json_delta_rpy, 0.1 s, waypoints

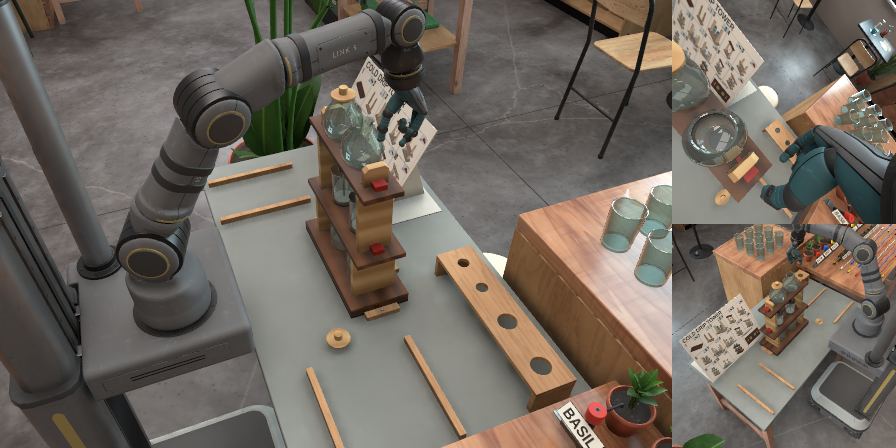R 498 35 439, -47 -5 -88, 88 5 -47, 22, tips 13 16 104, 13 64 105, 5 36 62. Base. Camera 116 -734 1011, 24 70 -67, 94 -35 -3

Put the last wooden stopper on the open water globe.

{"arm": {"position": {"x": -30.5, "y": -52.6, "z": -90.0}, "rotation": {"roll": 13.1, "pitch": 3.0, "yaw": 10.5}, "thumb": {"thumb_x": 0.1, "thumb_y": -0.3, "thumb_z": 0.0}, "index": {"index_x": 0.0, "index_y": 0.1, "index_z": 0.0}, "middle": {"middle_x": 0.0, "middle_y": -0.3, "middle_z": -0.9}}, "base": {"forward": 0.1, "left": -0.8, "turn_left": 0.0}}
